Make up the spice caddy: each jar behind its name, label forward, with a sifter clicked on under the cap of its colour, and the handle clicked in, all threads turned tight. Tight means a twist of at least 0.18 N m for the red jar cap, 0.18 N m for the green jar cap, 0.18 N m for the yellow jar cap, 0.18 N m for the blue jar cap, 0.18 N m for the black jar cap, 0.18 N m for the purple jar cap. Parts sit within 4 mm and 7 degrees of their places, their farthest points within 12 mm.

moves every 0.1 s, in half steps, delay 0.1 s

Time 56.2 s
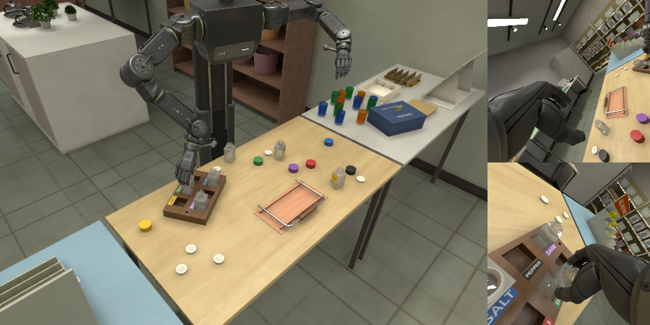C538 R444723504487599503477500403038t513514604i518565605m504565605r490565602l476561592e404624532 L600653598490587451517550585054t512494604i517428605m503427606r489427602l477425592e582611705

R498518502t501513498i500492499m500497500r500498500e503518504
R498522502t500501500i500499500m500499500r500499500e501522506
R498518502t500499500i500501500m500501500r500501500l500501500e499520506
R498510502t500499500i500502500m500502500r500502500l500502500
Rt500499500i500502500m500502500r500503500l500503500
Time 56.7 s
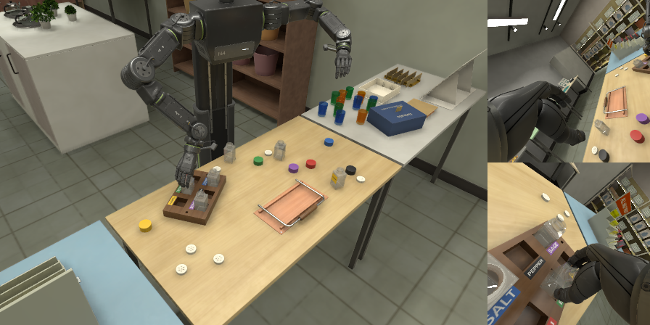C538 R444726504487599503477500403041t513512605i518566606m504566605r490566602l476561592e404627532 L600653598490587451516550585054t512494604i517428605m503427606r489427602l477425592e582611705

Rt500498500i500502500m500503500r500503500l500504500
Rt500492500i500508500m500508500r500507500l500512500
Rt500493500l501509500
Rt500496500i500504500m500504500r500503500
Ri500499500m500499500l500502500
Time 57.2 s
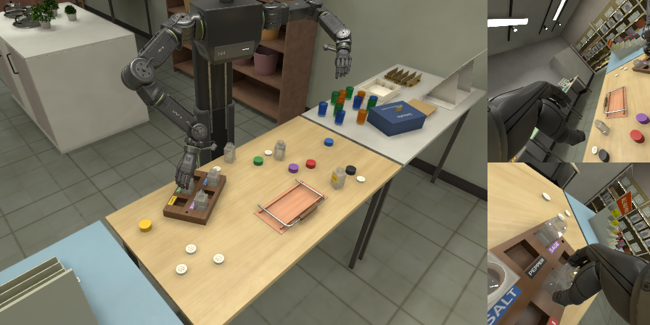C538 R444726504487599503477500403056t513506605i518575606m503575605r490573602l477573592e404627532 L600653598490587451516550585054t512494604i517428605m503427606r489427602l477425592e582611705

Rl500502500
hold
hold
Re484518513
Re468536528
R498500502e458550540
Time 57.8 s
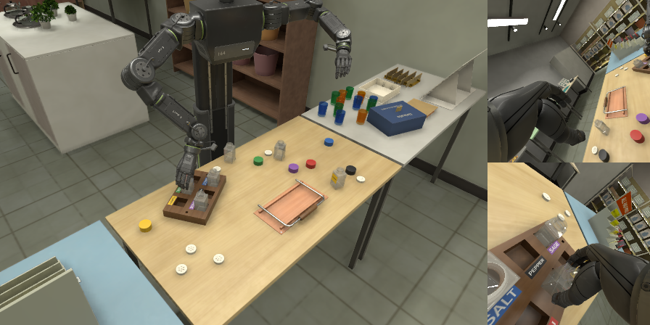C538 R445726504487599503477500403055t513506605i518573606m503573605r490573602l477575592e402629534 L600653598490587451516550585054t512494604i517428605m503427606r489427602l477425592e582611705

R496500501e459554544
Re463554545
Re467554546
Re472554549
Re476554551
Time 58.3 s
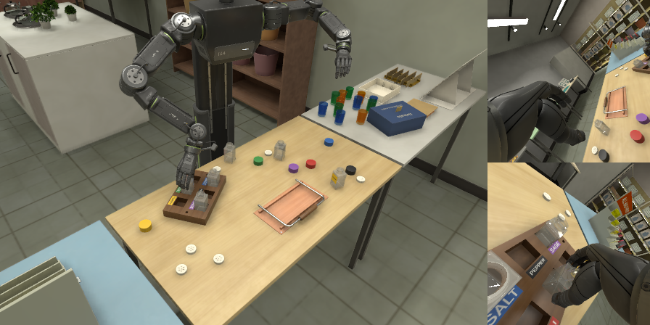C538 R445727504487599503477500403055t513506605i518573606m503573605r490573602l477575592e395640543 L600653598490587451516550585054t512494604i517428605m503427606r489427602l477425592e582611705

Re481556552
Re483558556
R498498500e488560559
Re495564564
Re500568569
